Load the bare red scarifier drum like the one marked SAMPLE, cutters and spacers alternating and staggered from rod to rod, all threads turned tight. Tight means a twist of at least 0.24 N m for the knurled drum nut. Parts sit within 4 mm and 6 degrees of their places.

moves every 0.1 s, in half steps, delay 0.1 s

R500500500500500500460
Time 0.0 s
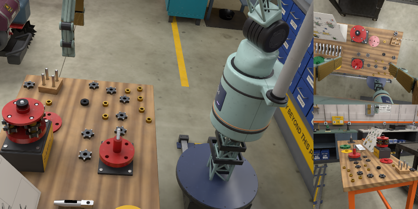C539 R454625471500600500496500600176e554510527

R494508510500502500460
R483522524500504500460
R469542545500506500460
R459558559500508500460
R453564569500508500460
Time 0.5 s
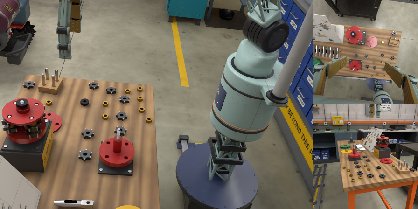C539 R450632478500600500500500600142e551511528

R451566571500508502460
R451566571500506502460
R454566573500506502460
R451568571500506502460
R453566571502506502460
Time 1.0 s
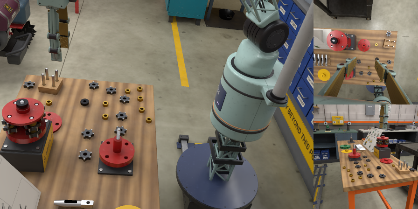C539 R437650497501600499507501600069e539518535

R451566569502506504463
R451568569502506504500
R453570569502506504500
R453570569502506504500
R453572569500508502500
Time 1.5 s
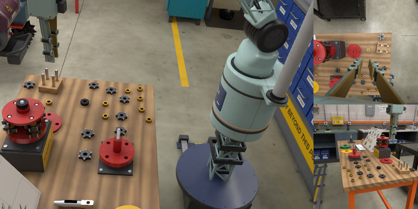C539 R424668516501600500512500599025e525527542

R453572567500508502500
R453574567502506504500
R457574565502506504500
R461572559502506504500
R465570551502506504500
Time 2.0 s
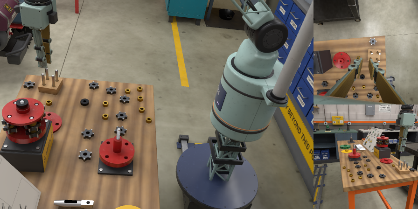C539 R412688534502600499519500598025e511540550

R477556532502504504500
R486540518502504504500
R494522508
hold
R500502498500500502500
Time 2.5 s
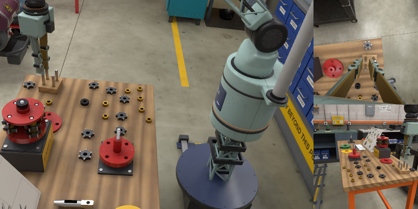C539 R407700541501600500522500598025e503549554

R500498498
hold
R500508500
R502522498
R500534498
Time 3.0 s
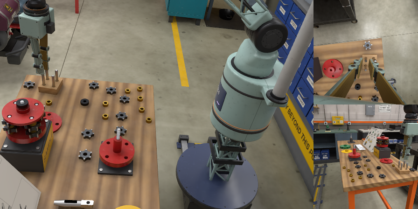C539 R407701541500600500522500598025e503549554

R500534500
R500526500
R500522500
R500516500
hold
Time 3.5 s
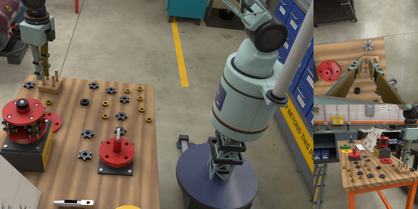C539 R407709541500600500522500598025e501553553

hold
R500498500500500500475
hold
hold
hold
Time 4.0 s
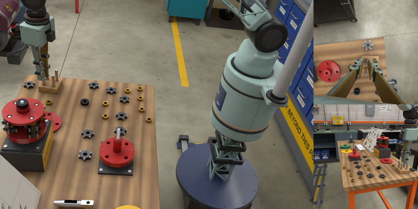C539 R407709541500600500522500598013e500553553

hold
hold
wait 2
R500478500
R502456498
R512442488
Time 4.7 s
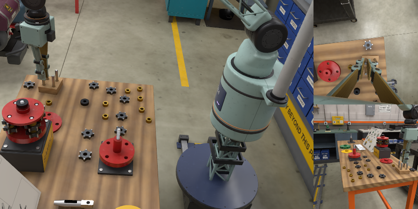C539 R407708541500600500522500598010e501552553

R525448473
R547454453
R563458435
R572464424
R574470422
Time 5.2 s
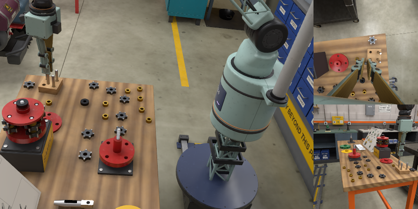C539 R417694531499600500522500598010e511540548

R574474422
R576476420
R576478420
R576480420
R578484422
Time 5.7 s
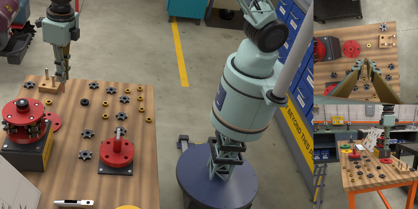C539 R437687510498600501522500598010e526528537

R578484420
R576486420
R576488420
R578492420
R576494418
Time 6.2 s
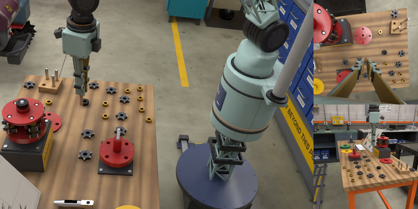C539 R458683489499600501522500598010e539521526

R576496418
R576500420
R570506427
R561512437498500498500
R541520457
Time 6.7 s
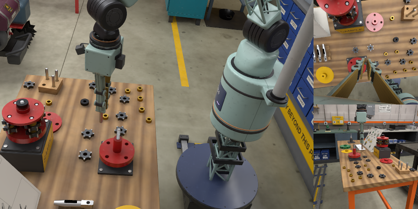C539 R478683467499600501522499598010e550517515

R521520476
R508514490
hold
hold
hold
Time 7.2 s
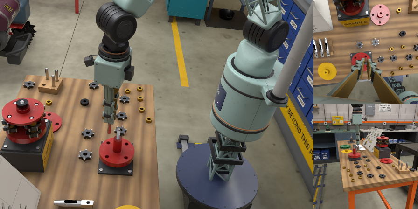C539 R485687461500600500522500598010e552518510

R500520500
R500538500
R500550498
R500546500
R500540500
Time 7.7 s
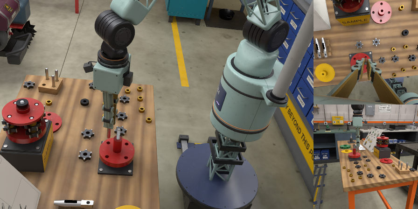C539 R485694461500600500522500598010e548522508

R500534500
R500526500
R500522500
R500514500
hold
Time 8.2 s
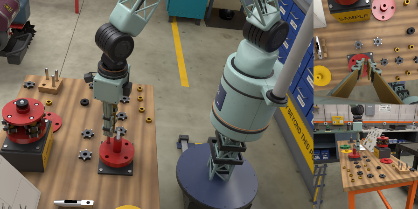C539 R485703461500600500522500598010e544526505

hold
R500502500500500500512
hold
hold
hold
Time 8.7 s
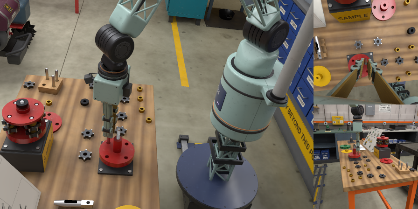C539 R485703461500600500522500598021e544526505

hold
hold
R500478500
R496458504
R484452520
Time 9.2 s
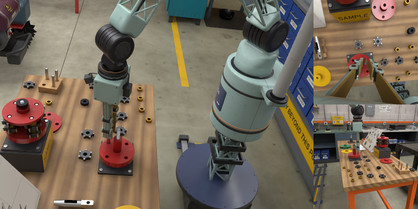C539 R485702461500600500522500598023e545525505

R465462541
R447472563
R434478577
R428486584
R428490586
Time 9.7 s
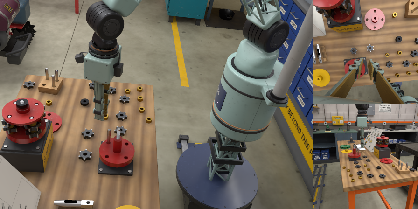C539 R474692474500600499522501598023e543521516

R426494588
R426498588
R428500586
R428500586
R428502586
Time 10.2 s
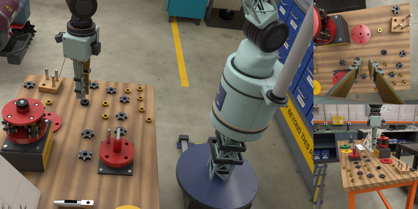C539 R454690497501600499522501598023e533524530

R426506586502500502503
R428510586
R426512586
R428514586
R428518584
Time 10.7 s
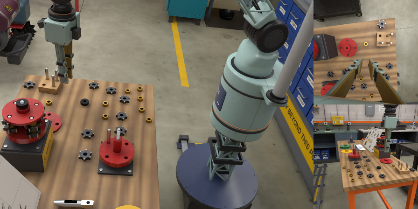C539 R435691520502600499522501598026e521531543

R436524575
R445528563
R463530543
R478526522
R492516508
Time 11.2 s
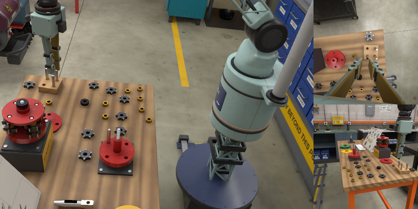C539 R419698539502600499522501598026e510541553

hold
hold
hold
R500516498
R500530498
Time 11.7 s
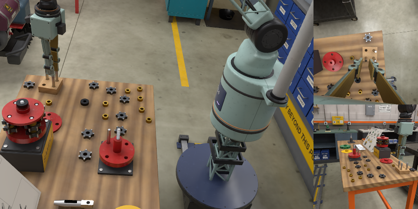C539 R418700540500600500522500598026e509542553

R500538500
R500532500
R500526500
R500522500
hold
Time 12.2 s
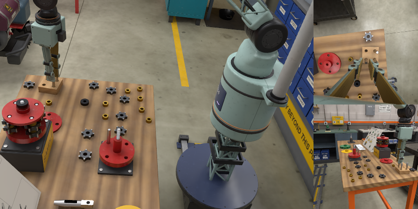C539 R418708540501600500522500598026e506546552

R500502500
hold
R500500500500500500474
hold
hold
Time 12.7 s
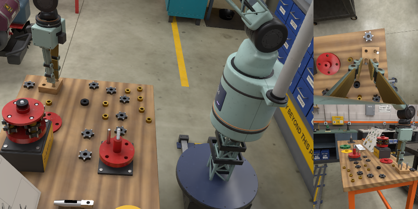C539 R418709540500600500522500598020e505547552

hold
hold
hold
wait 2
R500478500
R502458498
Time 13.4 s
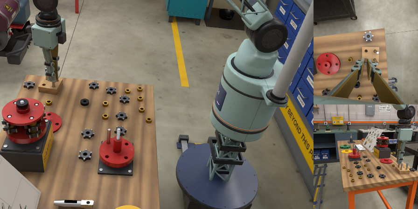C539 R418709540501600500522500598010e505547552

R510444490
R520450478
R539448457
R555444439
R561446429502500500500
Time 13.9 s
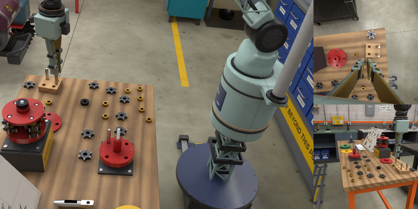C539 R424695533499600499522501598010e513538550

R562450427
R564454427
R567456429
R566458427
R566460425
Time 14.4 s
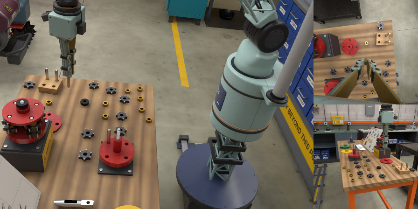C539 R441682513498600501522500597010e529524540

R566462425
R566464423
R568468423
R568468421498500496500
R568472421
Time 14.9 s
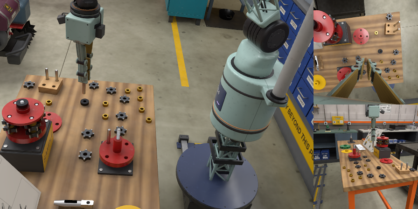C539 R460672493498600501522499597010e544515531

R570476421
R570480420
R570484420
R570490419
R570498419
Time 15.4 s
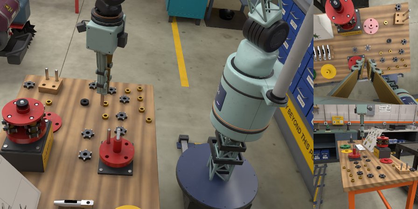C539 R479666471499600501522499597010e557510523

R570508418
R570520420
R563538429
R555556439
R539570455
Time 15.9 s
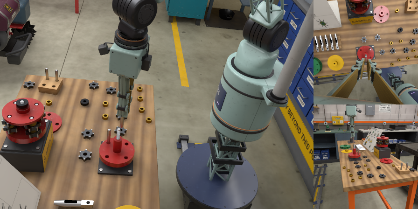C539 R497672451499600502522499597010e565510511

R523572472
R510558488
R504540496
R500518500
R498506500
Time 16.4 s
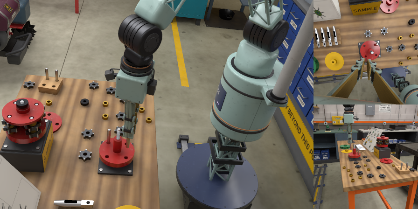C539 R502687445500600501522499597010e561517502

hold
hold
R500520500
R500538500
R498550498
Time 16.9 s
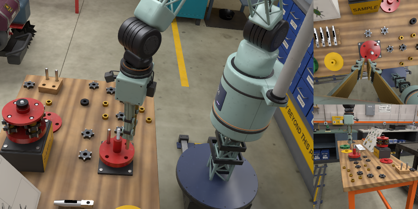C539 R502689445500600500522500597010e560518501

R500546500
R500540500
R502534502
R502528500
R500522500
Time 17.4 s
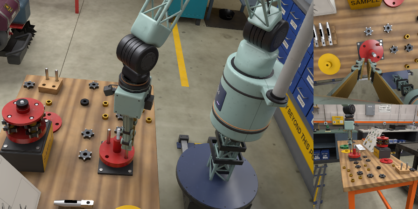C539 R502701445500600500522500597010e555524496

R500512500
hold
hold
R500502500500500500512
hold
